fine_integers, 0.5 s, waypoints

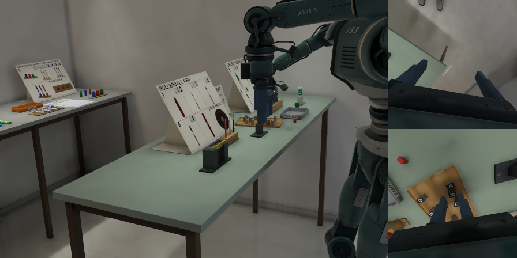R 313 -582 59, 0 1 -100, 44 90 1, 27. L 419 407 306, 0 0 -100, 0 100 0, 110. Base. Camera 487 1412 543, 9 -96 -27, -100 -8 -4
31263,-58192,5872,7077,30588,89,2665,41880,40699,30634,-16,31411,0,11000,0,0,0

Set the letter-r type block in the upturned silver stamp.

31096,-58113,2952,7110,30575,84,2665,41878,40700,30634,-16,31411,1,11000,-6,-16,-1
